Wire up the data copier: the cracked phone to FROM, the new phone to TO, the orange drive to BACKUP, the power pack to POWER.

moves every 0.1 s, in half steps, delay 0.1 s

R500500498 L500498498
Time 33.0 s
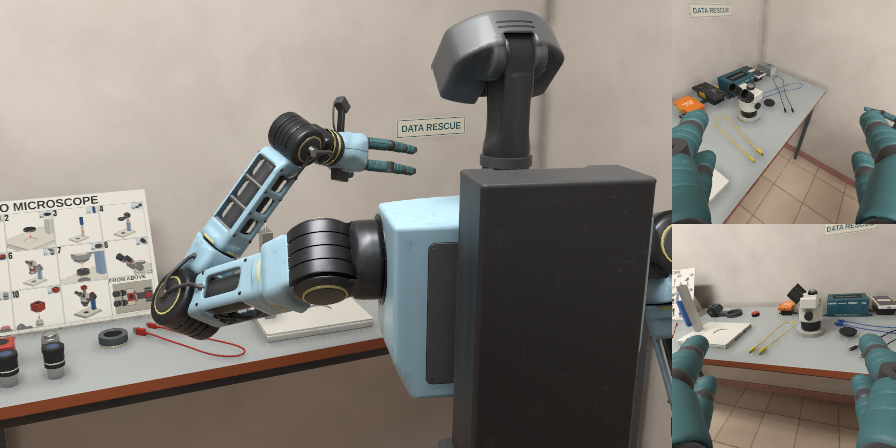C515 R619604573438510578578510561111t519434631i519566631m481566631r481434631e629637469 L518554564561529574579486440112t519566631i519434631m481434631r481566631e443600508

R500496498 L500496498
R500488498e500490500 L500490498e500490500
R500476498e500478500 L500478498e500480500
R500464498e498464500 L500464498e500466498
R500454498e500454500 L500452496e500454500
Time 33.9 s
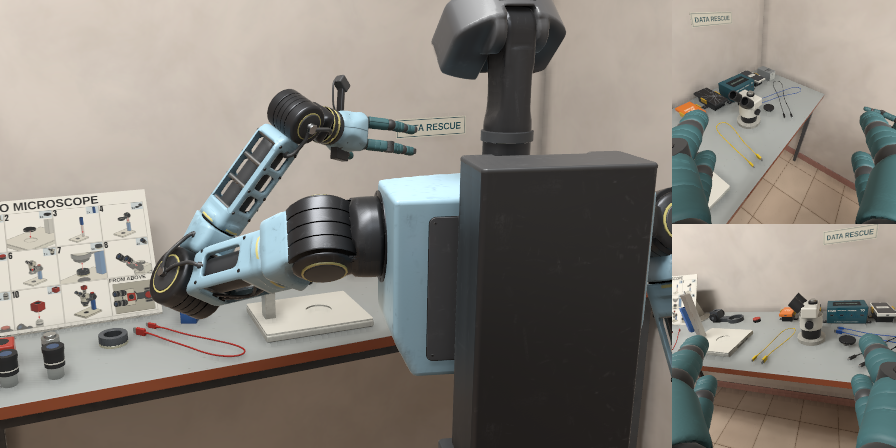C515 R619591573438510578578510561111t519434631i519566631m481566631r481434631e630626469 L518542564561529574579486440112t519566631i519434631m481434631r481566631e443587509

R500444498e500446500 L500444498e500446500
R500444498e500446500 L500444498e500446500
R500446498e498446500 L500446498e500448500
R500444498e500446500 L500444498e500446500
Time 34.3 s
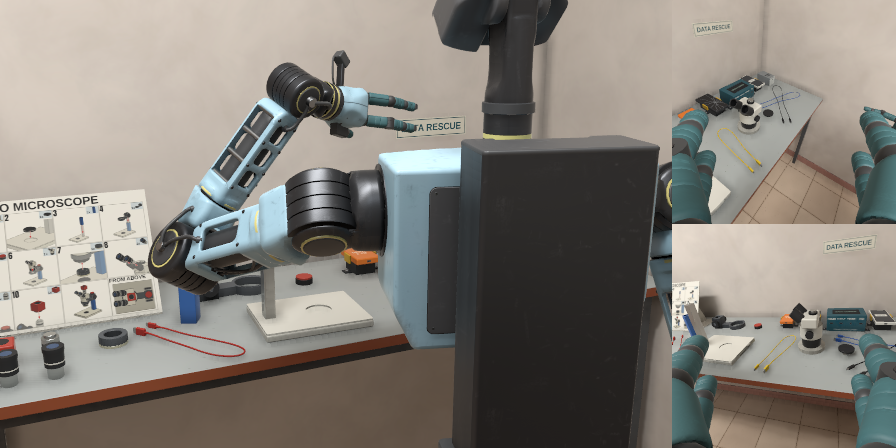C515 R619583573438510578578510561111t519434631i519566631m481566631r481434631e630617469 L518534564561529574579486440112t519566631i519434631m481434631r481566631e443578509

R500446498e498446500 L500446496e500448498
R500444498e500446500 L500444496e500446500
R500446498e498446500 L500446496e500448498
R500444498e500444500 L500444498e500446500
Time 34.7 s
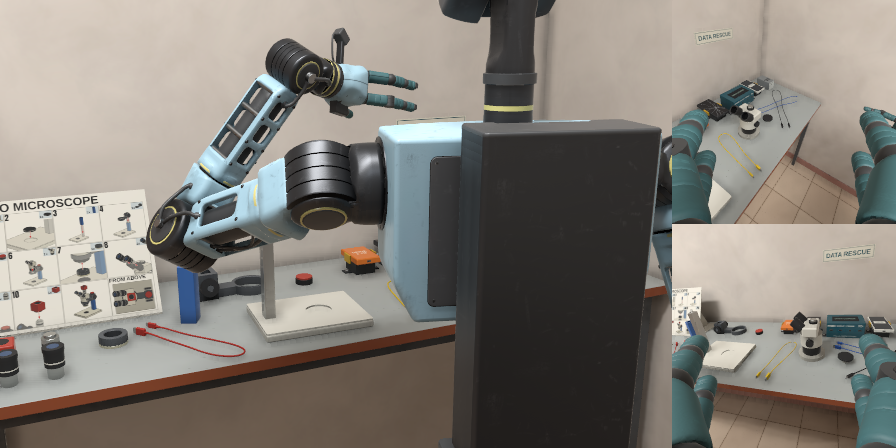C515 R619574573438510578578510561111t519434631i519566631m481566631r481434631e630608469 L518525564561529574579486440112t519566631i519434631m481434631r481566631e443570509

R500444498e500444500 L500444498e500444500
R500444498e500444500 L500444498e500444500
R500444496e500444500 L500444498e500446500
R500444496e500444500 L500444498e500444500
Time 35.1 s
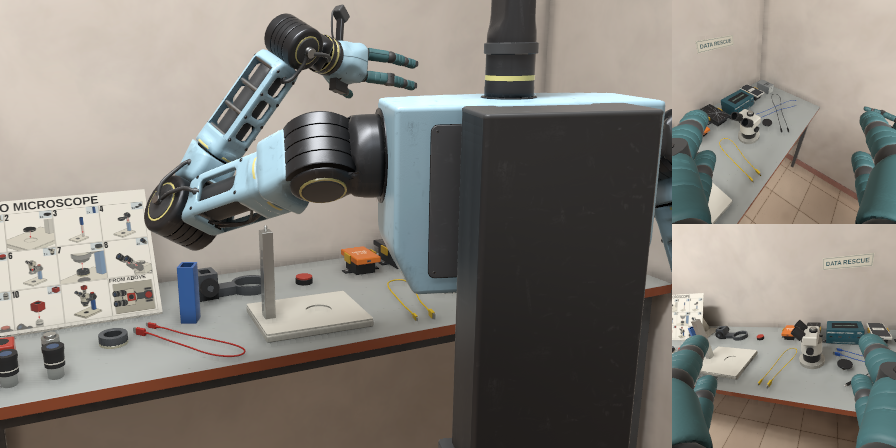C515 R619565573438510578578510561111t519434631i519566631m481566631r481434631e630599469 L518516564561529574579486440112t519566631i519434631m481434631r481566631e443561509

R500446498e498444500 L500446498e500446500
R500444498e500444500 L500444496e500446500
R500444498e500444502 L500444496e500444500
R500442498e500444500 L500442496e500444500
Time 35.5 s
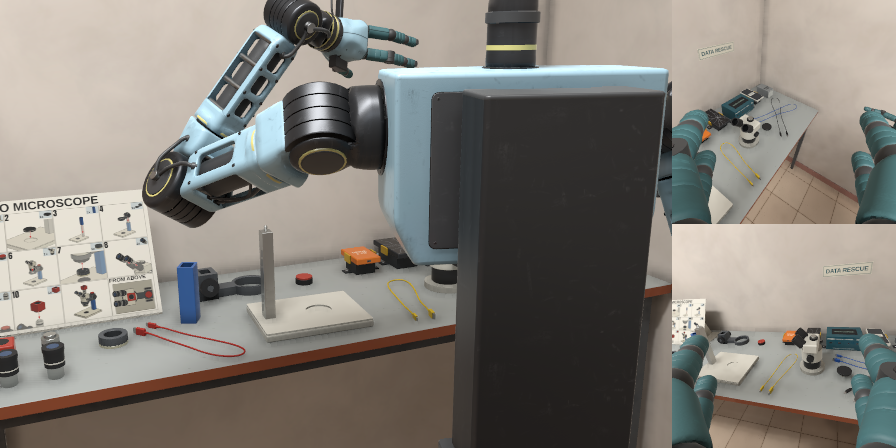C515 R619555573438510578578510561111t519434631i519566631m481566631r481434631e630590469 L518506564561529574579486440112t519566631i519434631m481434631r481566631e443552509

R500448498e496444498 L502448498e500448496
R500458498e492446495 L500458498e501456492
R500470498e492460495 L500470498e501470492
hold
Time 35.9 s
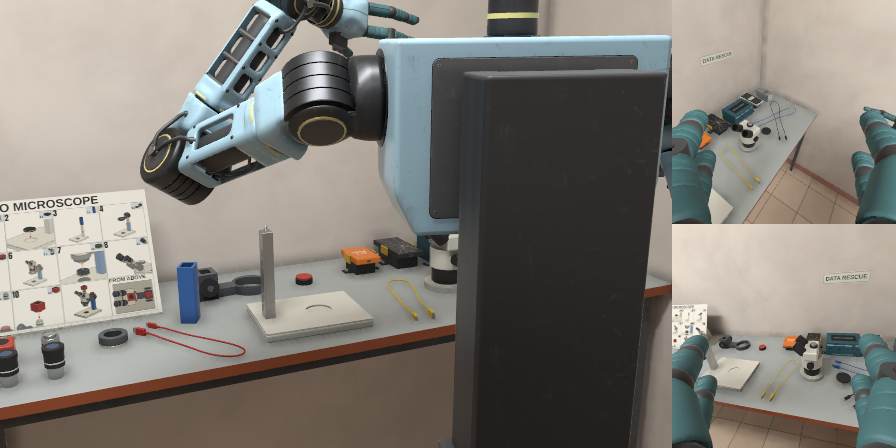C515 R619548573438510578578510561111t519434631i519566631m481566631r481434631e629581469 L518499564561529574579486440112t519566631i519434631m481434631r481566631e443544508

hold
hold
R502498498
hold
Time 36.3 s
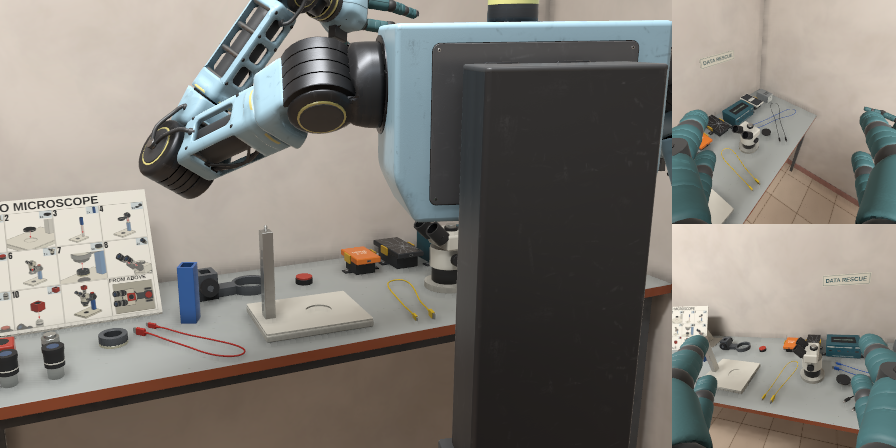C515 R619547573438510578578510561111t519434631i519566631m481566631r481434631e629580469 L518498564561529574579486440112t519566631i519434631m481434631r481566631e443543508

hold
hold
L502498496
L513498493498506496500e500500500
L533500485495518490500e500502500
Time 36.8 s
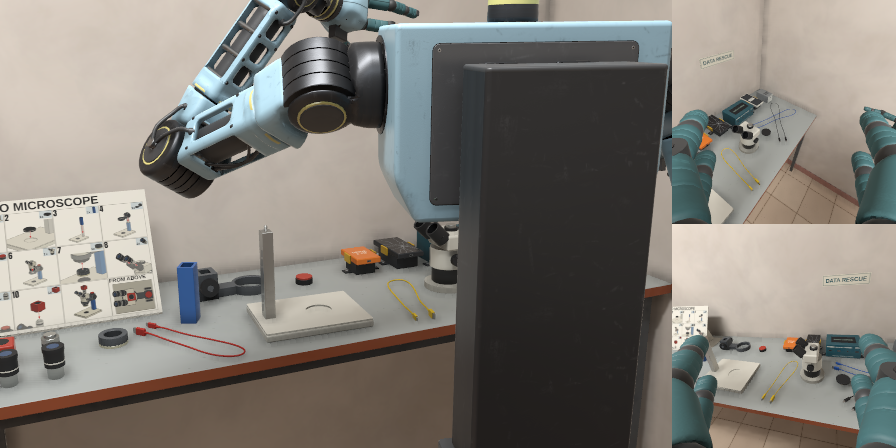C515 R619547573438510578578510561111t519434631i519566631m481566631r481434631e629580469 L519498564562529573578485439112t519566631i519434631m481434631r481566631e443543508

L556500472492532479500e500506496
L578496458487546467500e504510496
L593486445480556452500e502512494
L596470436471564435500e505516492
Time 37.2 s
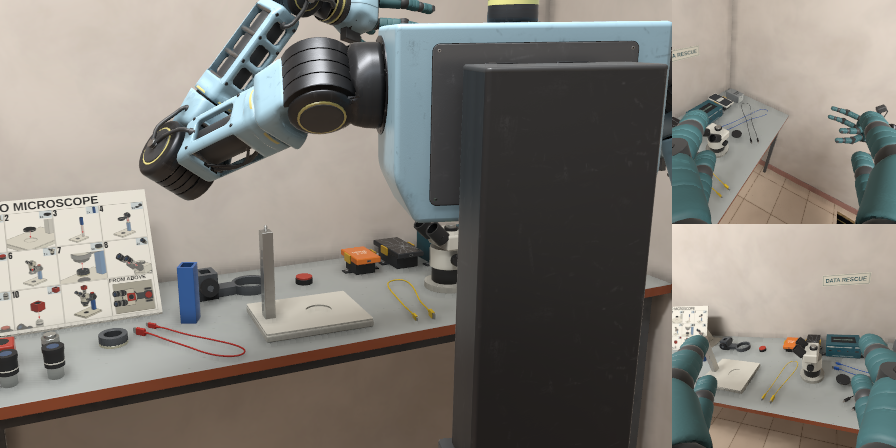C515 R619547573438510578578510561111t519434631i519566631m481566631r481434631e629580469 L532497557583520553556467424112t519566631i519434631m481434631r481566631e443544507

L588448433460566419500e505518492
L565426443448564401500e507522491
L534410473431554386500e507524489
L496408522414538375500e509528487
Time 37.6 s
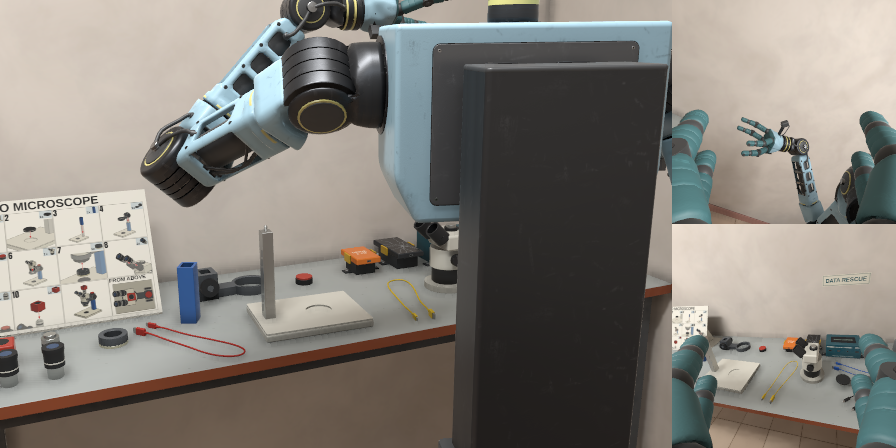C515 R619547573438510578578510561111t519434631i519566631m481566631r481434631e629580469 L543487548597488523509433427112t519566631i519434631m481434631r481566631e444547506

L459430585394518369500e509530485
L430480649376498372500
L414558700357478382500e512530481
L410652723342462399500e510528481
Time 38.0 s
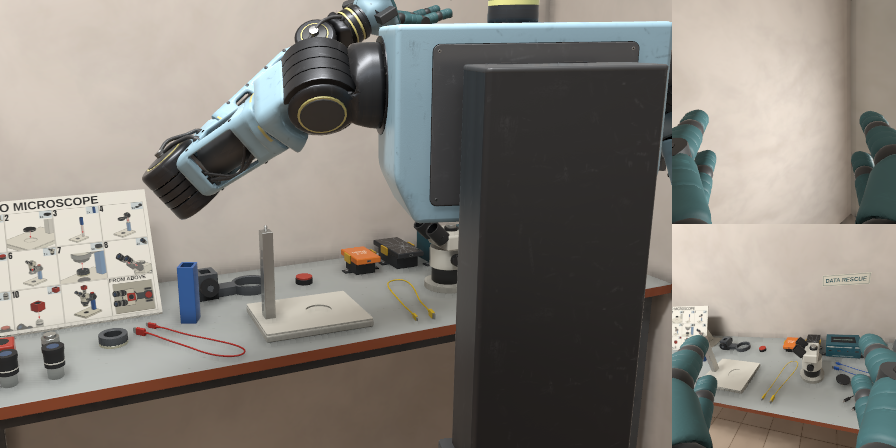C515 R619547573438510578578510561111t519434631i519566631m481566631r481434631e629580469 L532480572567444549442420487112t519566631i519434631m481434631r481566631e445551504

L417752712328452424500e508526479
L433836663320448447500e506524480
L443878590316450465500e501516482
L440866517322450470500e493498489
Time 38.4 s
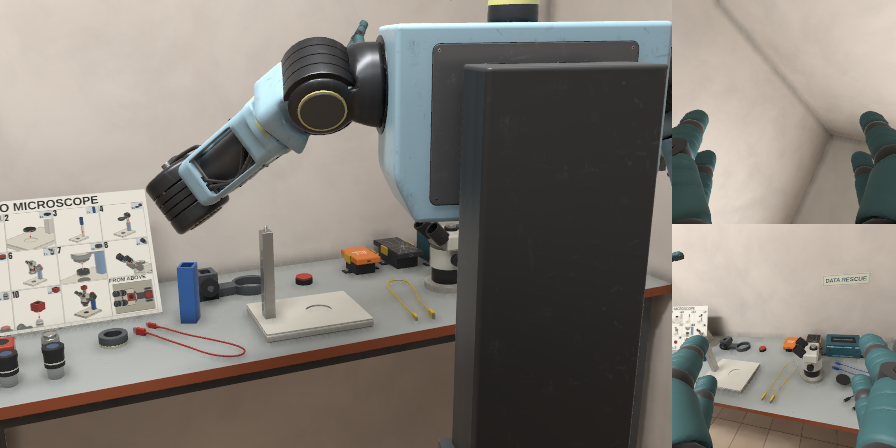C515 R619547573438510578578510561111t519434631i519566631m481566631r481434631e629580469 L520533599535503593417455533112t519566631i519434631m481434631r481566631e446556500

L423814464334444466500e484478499
L407746428352432468500e477464508
L401688408374426474500e477462510
L408638400395428483500e481464511
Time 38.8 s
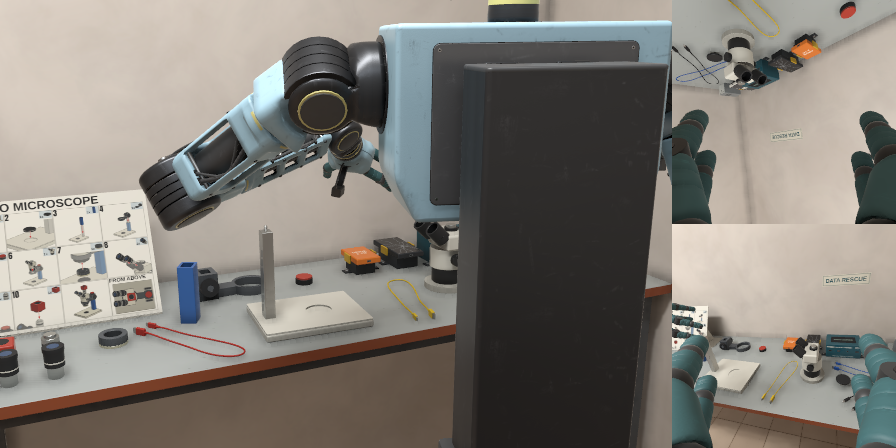C515 R619547573438510578578510561111t519434631i519566631m481566631r481434631e629580469 L507572591514563576403494524112t519566631i519434631m481434631r481566631e443552499

L419598405416438491500e485470507
L436564421436450499500e489478507
L457540440456464500500e495486508
L475520464
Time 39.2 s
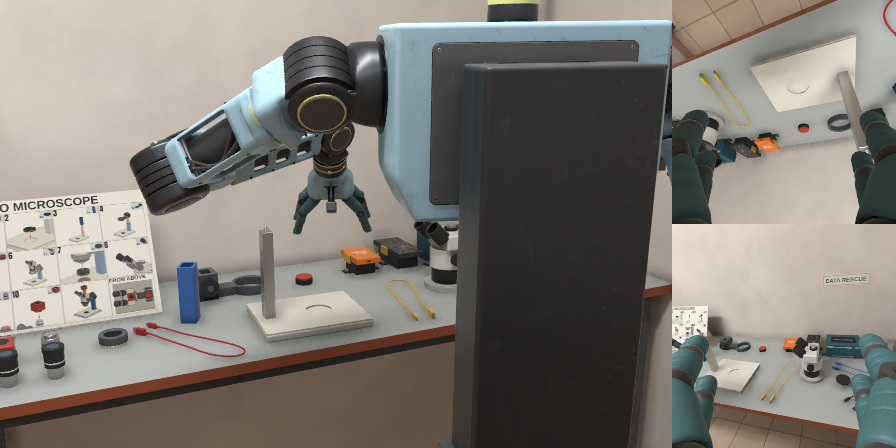C515 R619547573438510578578510561111t519434631i519566631m481566631r481434631e629580469 L495587576498588547400501494112t519566631i519434631m481434631r481566631e440548500

L489506483488490501500
hold
L500498498
hold
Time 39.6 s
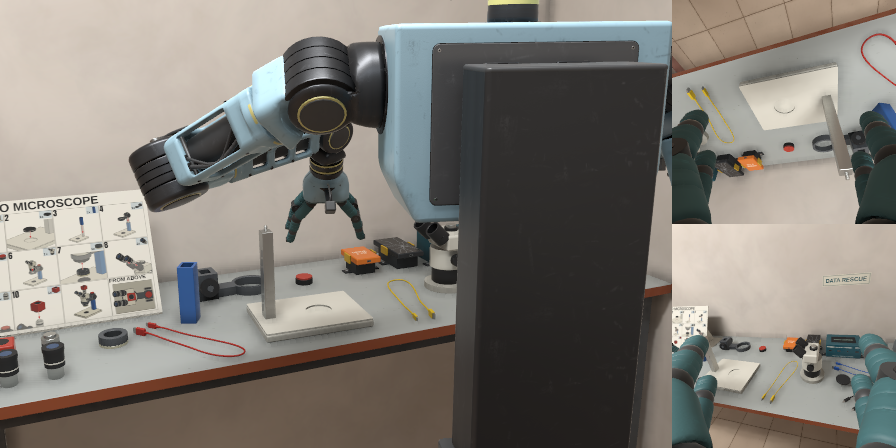C515 R619547573438510578578510561111t519434631i519566631m481566631r481434631e629580469 L494588574496591542401500489112t519566631i519434631m481434631r481566631e440547500

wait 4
L500498498
hold
hold
hold
R492494499502498502500
R476482502505492508500e504500506
R450464504511484517500e507502515
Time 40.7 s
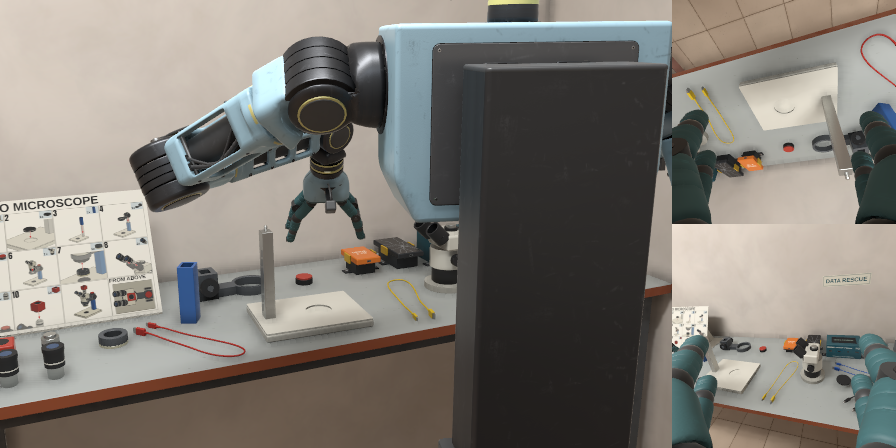C515 R617545573436507576577511563111t519434631i519566631m481566631r481434631e629580469 L494588574496591542401500489112t519566631i519434631m481434631r481566631e440547500

R423446506516476527500e508502525
R397426504519466538500e511506535
R376408496518458548500e513504543 L500498498
R393388489512460575500e503506534
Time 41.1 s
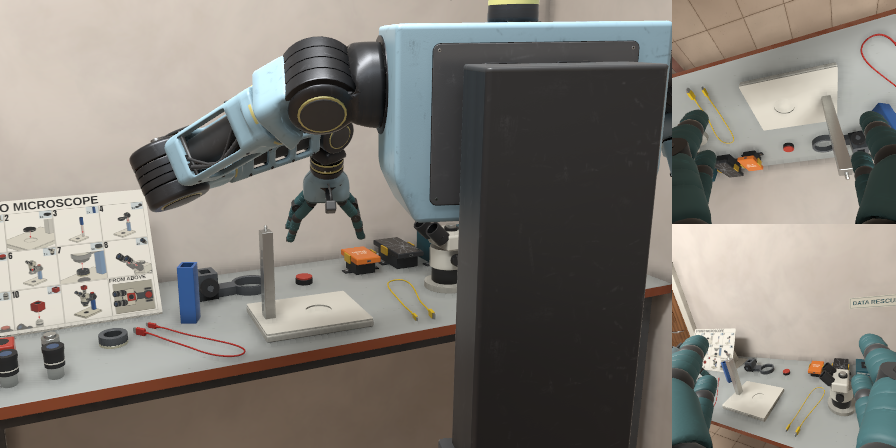C515 R603535574425489566564517575111t519434631i519566631m481566631r481434631e631581474 L494588574496591542401500489112t519566631i519434631m481434631r481566631e440547500

R444374493499470612500e485506515
R509378507478482647500e466508495
R566406529454486673500e453508482
R598460556431484687500e444508475
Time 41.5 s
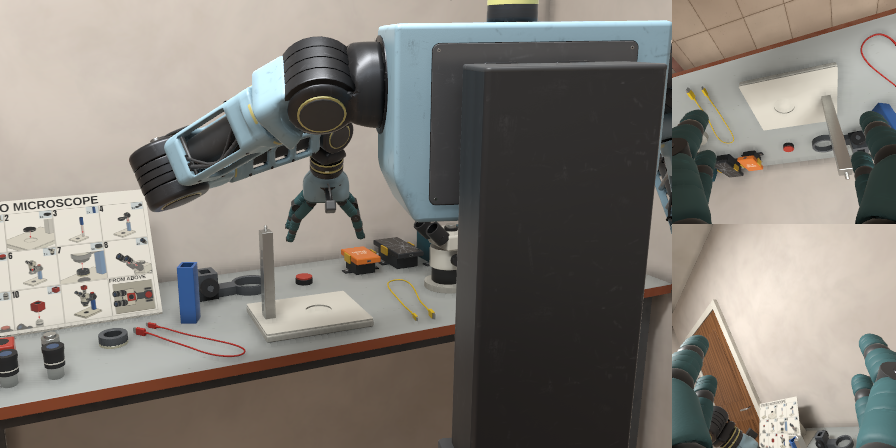C515 R599515575441444559526555579111t519434631i519566631m481566631r481434631e628581475 L494588574496591542401500489112t519566631i519434631m481434631r481566631e440547500

R602534580410478695500e438506475
R572616596390468698500
R512690593374458694500e432502472
R460736569366458662500e448496470
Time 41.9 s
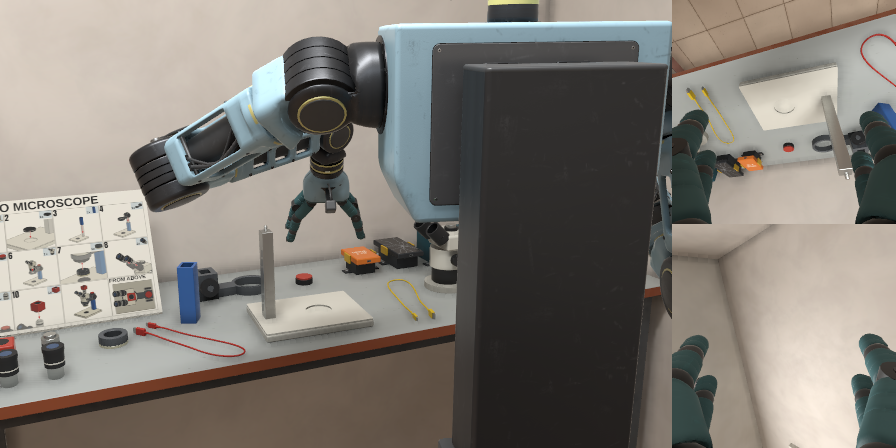C515 R614526590495451587438570536111t519434631i519566631m481566631r481434631e619582471 L494588574496591542401500489112t519566631i519434631m481434631r481566631e440547500

R449744536372466600500e482494474
R449726516377468552500e506498500
R454700502386470525500e514506531
R451674490390474519500e508512555
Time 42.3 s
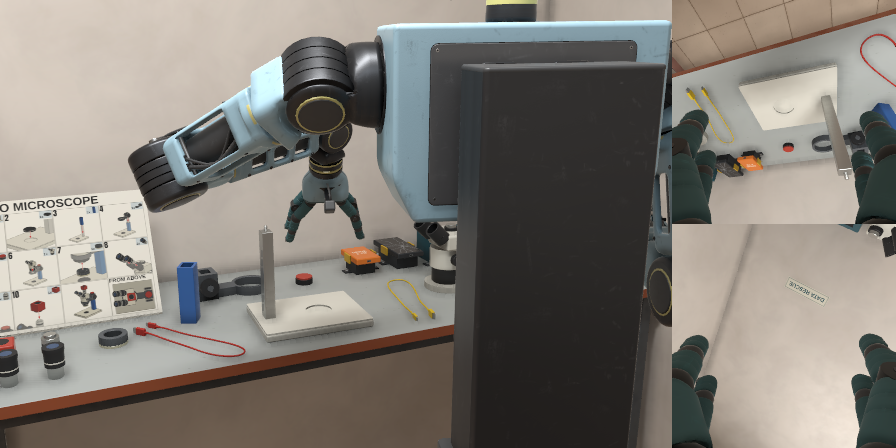C515 R605565595488515598409539483111t519434631i519566631m481566631r481434631e617582469 L494588574496591542401500489112t519566631i519434631m481434631r481566631e440547500

R448652474396476516500e503512562
R447628458401480514500
R453606458407498514500e490508573
R465582465413522511500e481506583
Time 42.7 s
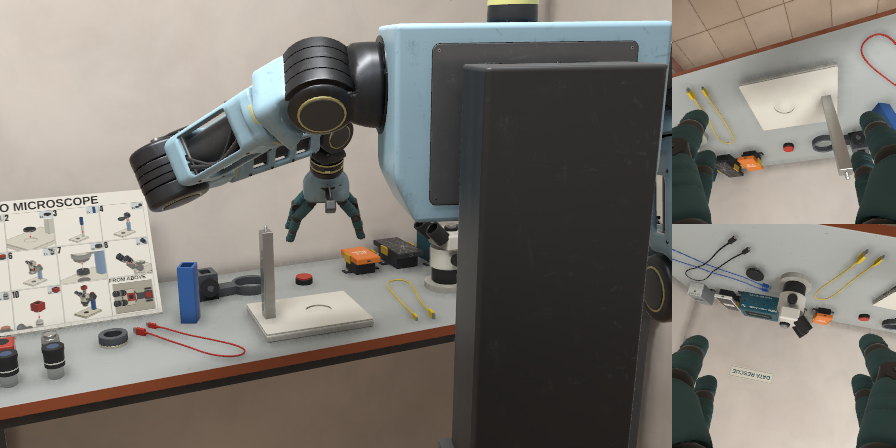C515 R595591589474566570410509458111t519434631i519566631m481566631r481434631e617584479 L494588574496591542401500489112t519566631i519434631m481434631r481566631e440547500

R476560476423540504500e473504586
R486540481438548497500e473500580
R493522483452544494500e477498566
R499510486466536493500e482496551
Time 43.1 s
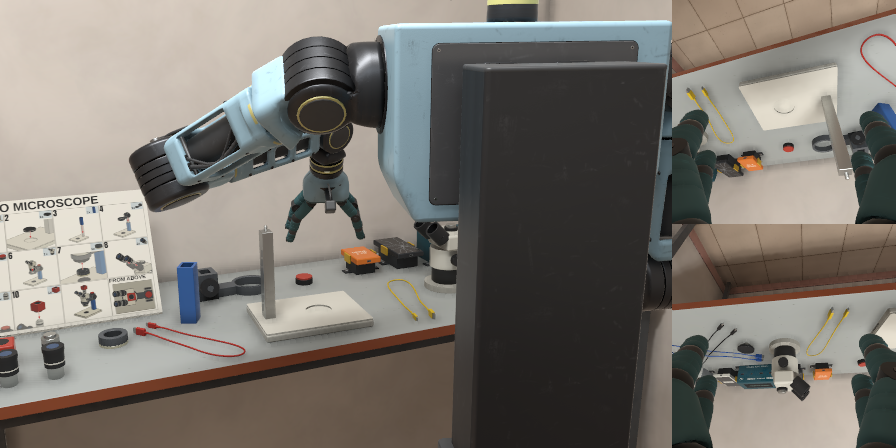C515 R593599586488586550402499478111t519434631i519566631m481566631r481434631e613584491 L494588574496591542401500489112t519566631i519434631m481434631r481566631e440547500

R501502488478526494500e489496537
hold
R502500496494506498500
hold
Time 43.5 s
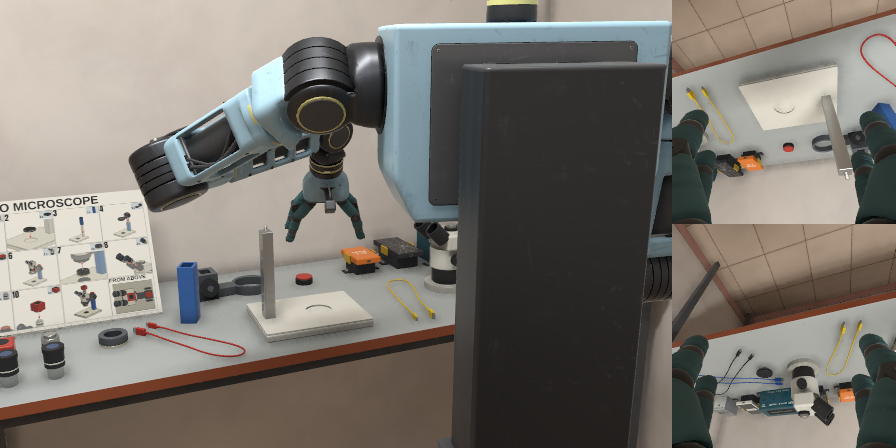C515 R593599585495590542401500489111t519434631i519566631m481566631r481434631e611584495 L494588574496591542401500489112t519566631i519434631m481434631r481566631e440547500

hold
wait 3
R502498496
hold
R502498496
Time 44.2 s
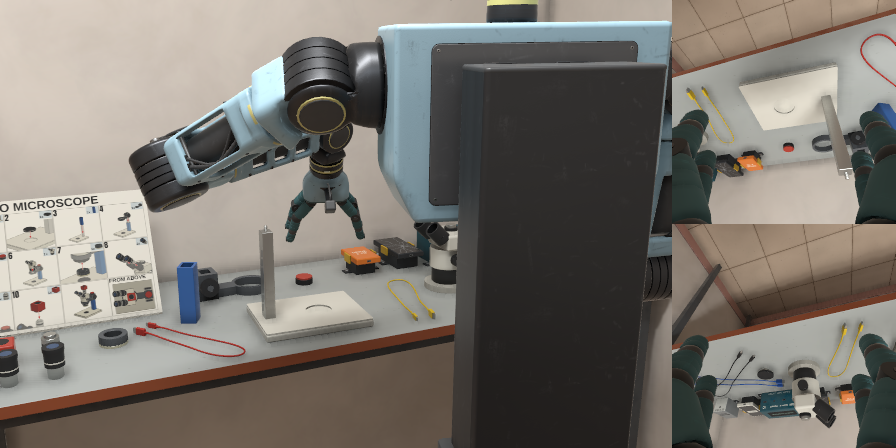C515 R593599585496591542401500489111t519434631i519566631m481566631r481434631e611584495 L494588574496591542401500489112t519566631i519434631m481434631r481566631e440547500

hold
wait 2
B504497500
B511492501
B519487502
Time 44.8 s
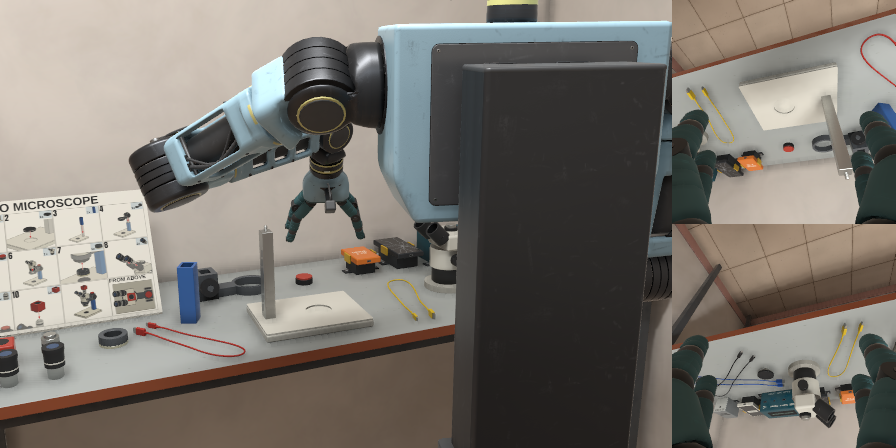C515 R593599585496591542401500489111t519434631i519566631m481566631r481434631e613584497 L494587575496591542401500489112t519566631i519434631m481434631r481566631e441547502

B525482503
B531478503
B537473504
B543469505
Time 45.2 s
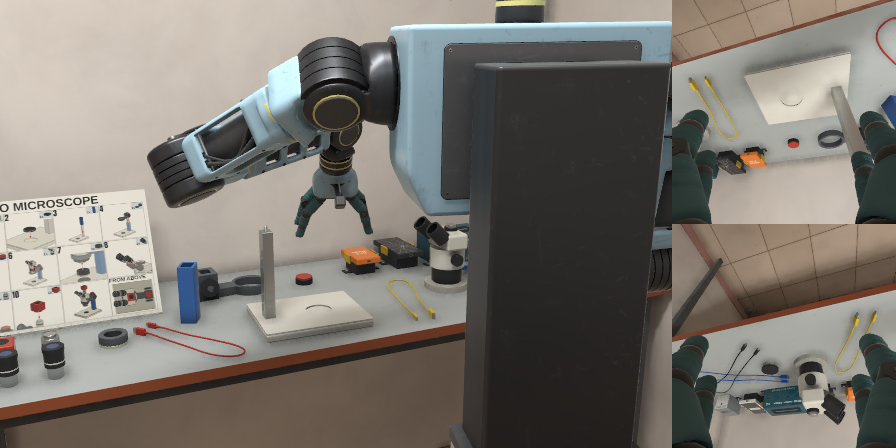C515 R599599598495591542401500488111t519434631i519566631m481566631r481434631e619584511 L500588586495591542401500489112t519566631i519434631m481434631r481566631e448547514

B548466505
B552463505
B556461506
B558459507
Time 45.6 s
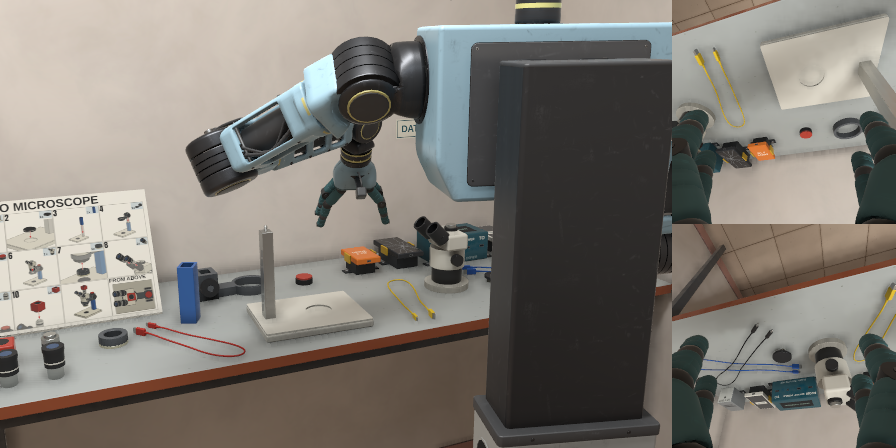C515 R611599623495591542401500487111t519434631i519566631m481566631r481434631e631584534 L511588610495591542401500487112t519566631i519434631m481434631r481566631e460547534

B560457506
B561456506
B562456506
B561457507
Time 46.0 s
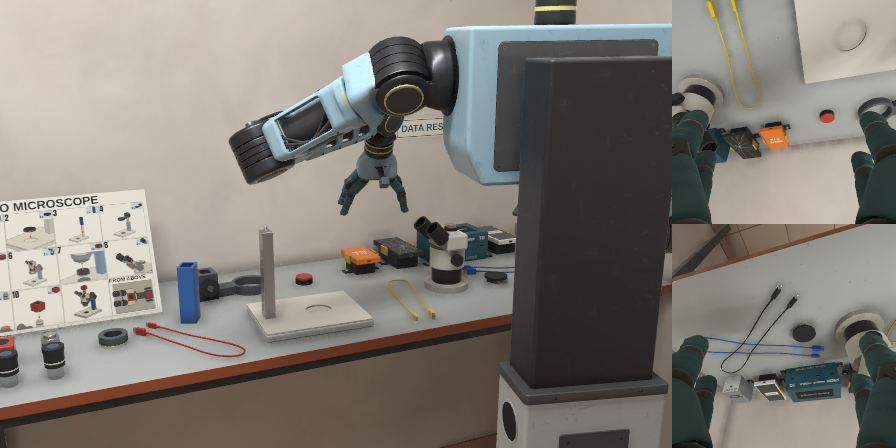C515 R621599647494591542401500485111t519434631i519566631m481566631r481434631e645584562 L522588632494591541401500485112t519566631i519434631m481434631r481566631e474547559

B560458506
B557459506
B554461506
B550464506
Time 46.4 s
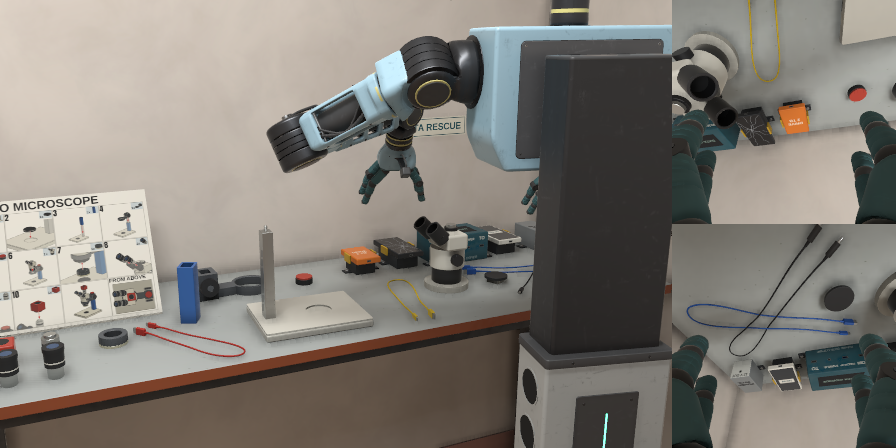C515 R633599674493591541401500483111t519434631i519566631m481566631r481434631e657584589 L534588658493591541401500484112t519566631i519434631m481434631r481566631e486547583

B546468505
B541471504
B535475503
B529479503
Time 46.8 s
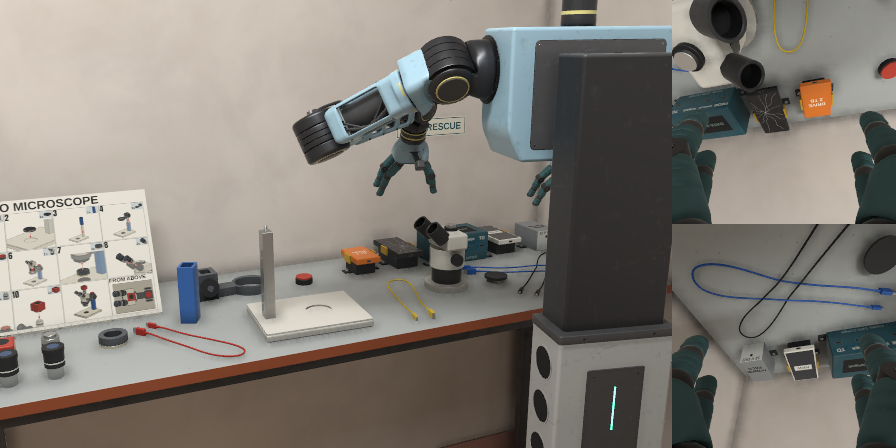C515 R641599695493591541402500482111t519434631i519566631m481566631r481434631e666584608 L542588677492591541402500482112t519566631i519434631m481434631r481566631e495547601

B523484503
B516489502
B508494501
hold
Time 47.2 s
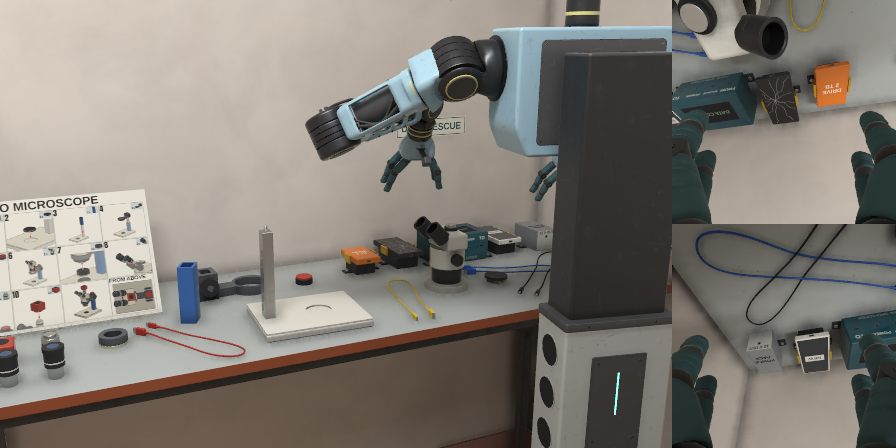C515 R645599705492591541402500481111t519434631i519566631m481566631r481434631e670584616 L546588687492591541402500482112t519566631i519434631m481434631r481566631e498547608

hold
hold
hold
hold
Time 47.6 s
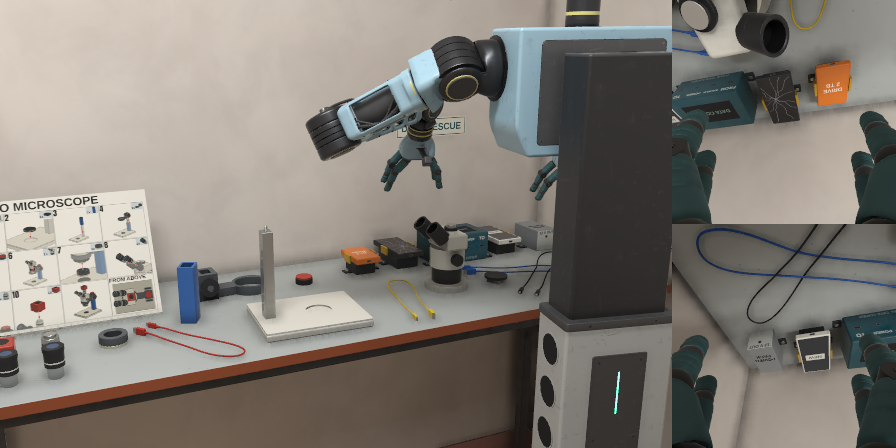C515 R644599704492591542402500481111t519434631i519566631m481566631r481434631e670584616 L546587686492591541402500482112t519566631i519434631m481434631r481566631e499547608

hold
hold
hold
hold
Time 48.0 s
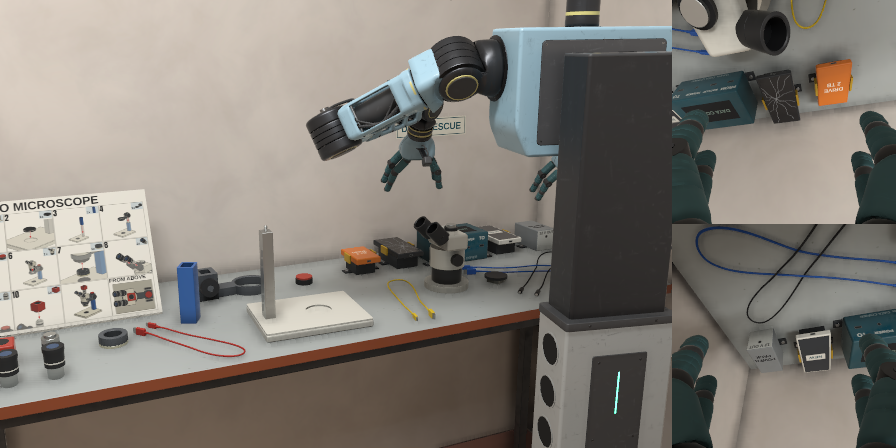C515 R644599704492591541402500481111t519434631i519566631m481566631r481434631e670584616 L546588686492591541402500482112t519566631i519434631m481434631r481566631e499547608

hold
hold
L502480498500490500500
L504458498500480500500
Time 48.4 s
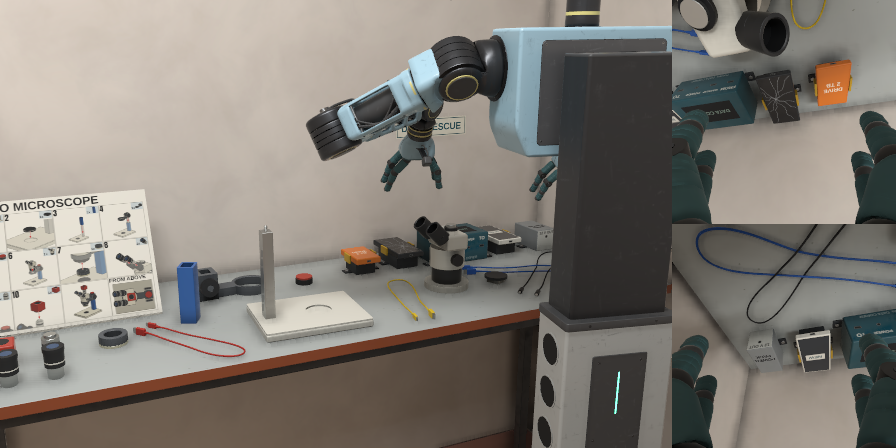C515 R644599704492591541402500481111t519434631i519566631m481566631r481434631e670584617 L546588686492591541402500481112t519566631i519434631m481434631r481566631e499547608

L506430496500468500500
L506412496500460500500
L506400496500456500500e523486560
L506396498500454500500e521466568
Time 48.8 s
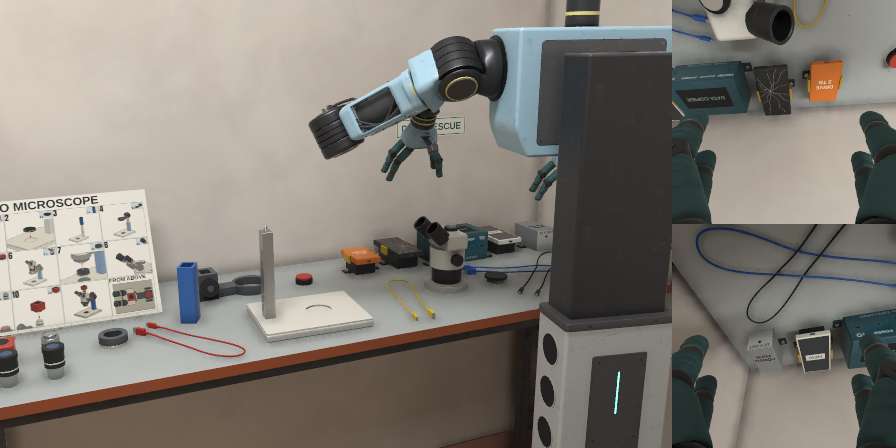C515 R644599704492591541402500481111t519434631i519566631m481566631r481434631e670584617 L546577686486591539406500465112t519566631i519434631m481434631r481566631e501546615

L506394498500452502500e516448572
L508394499500452502500e516428574
L512396495500452502500e510398569
L521400492500452500500e505370559
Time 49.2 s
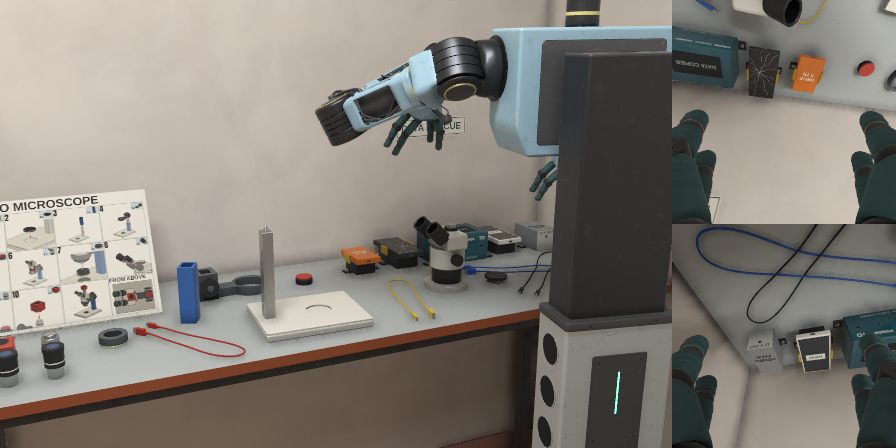C515 R644599704492591541402500481111t519434631i519566631m481566631r481434631e670584616 L547560686475591534419500441112t519566631i519434631m481434631r481566631e504536626

L538414481500452500500e512358553
Re500504504 L557434470500452500500e528364550
L573462460500452500500e544390550
L582490456498452500500e556412549
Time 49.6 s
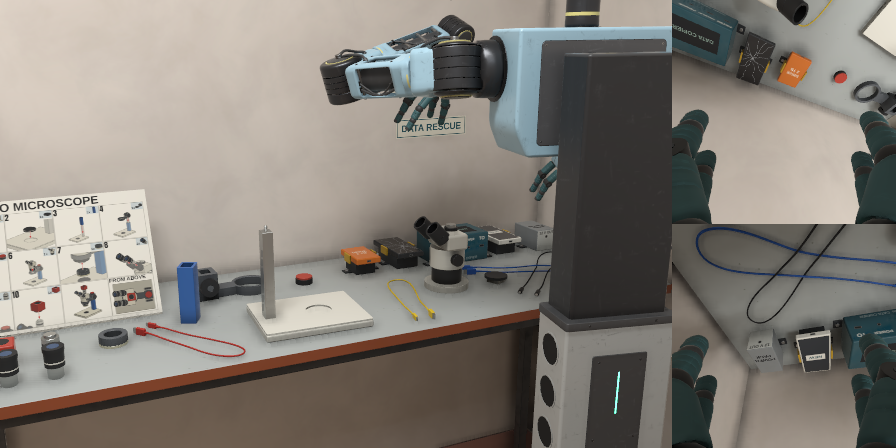C515 R644599704492591542402500481111t519434631i519566631m481566631r481434631e670584617 L553547683467590527438500422112t519566631i519434631m481434631r481566631e507514635

L577526460498452500500e557444545
L565558467498452498500e555464539
L542582479500452498500e540480527
L523594488500452498500e532484521
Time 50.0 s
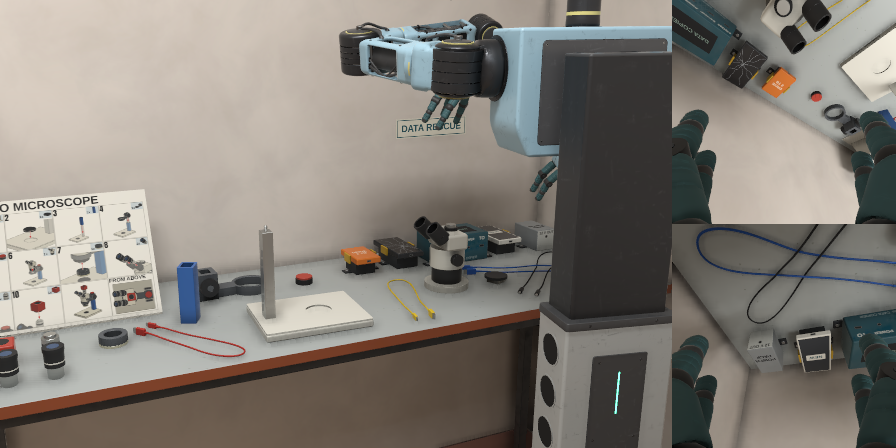C515 R645599704492591541402500481111t519434631i519566631m481566631r481434631e670584617 L566553676460590515464500407112t519566631i519434631m481434631r481566631e516506641

L509600493500452498500e527488516
L504600496500452498500e529504518
L502602496500452498500e525524518
L504600498500454498500
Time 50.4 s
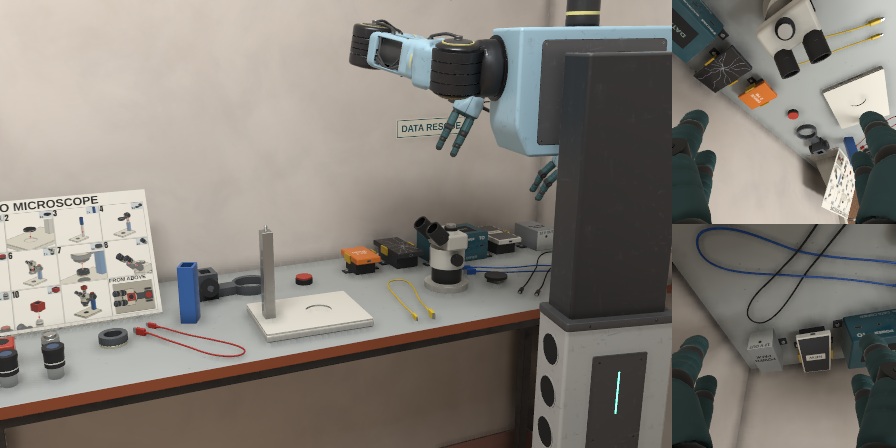C515 R644599704492591541402500481111t519434631i519566631m481566631r481434631e670584616 L567567676458590505488500401112t519566631i519434631m481434631r481566631e521506645

L502602498500454498500
L502600498502454500500
L502602498502452500500
L502598496502454500500
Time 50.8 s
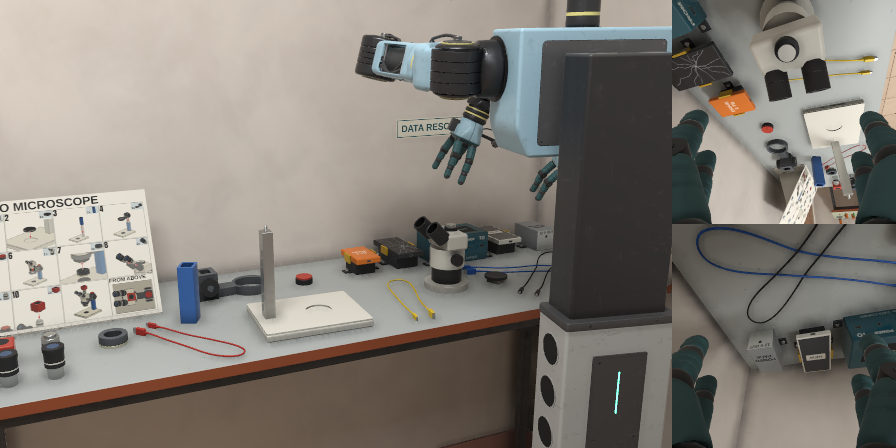C515 R644599704492591541402500481111t519434631i519566631m481566631r481434631e670584617 L567584676458590493515500401112t519566631i519434631m481434631r481566631e525515647

L502584496502462498500
L502564498502472498500
L500538498500482498500
L500518498500492500500
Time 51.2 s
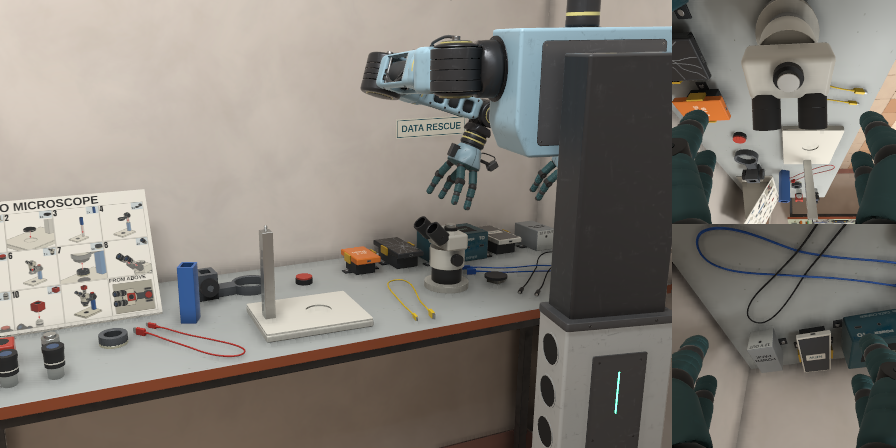C515 R644599704492591541402500481111t519434631i519566631m481566631r481434631e670584617 L567598675461591484537500407112t519566631i519434631m481434631r481566631e527523648

hold
hold
hold
L504520496500506500500e508502503
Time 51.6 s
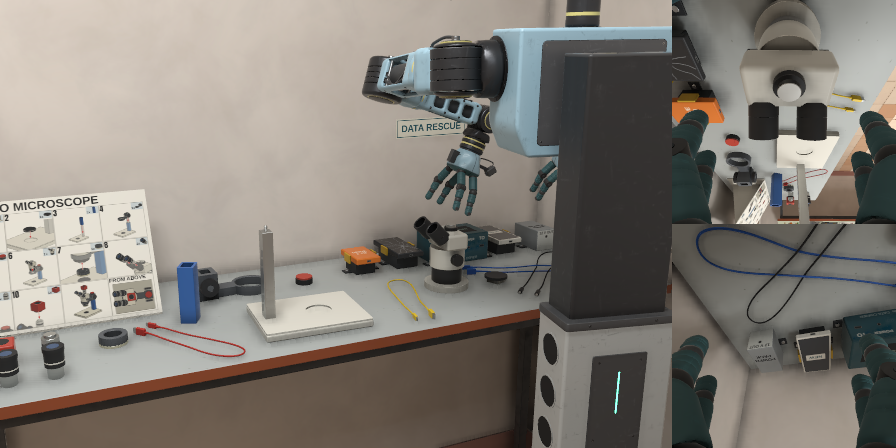C515 R644599704492591541402500481111t519434631i519566631m481566631r481434631e670584617 L567599675461590484538500407112t519566631i519434631m481434631r481566631e527523648

L506542495500512500500
L509564493500518500500
L506574495500520500500
L504580496502520498500
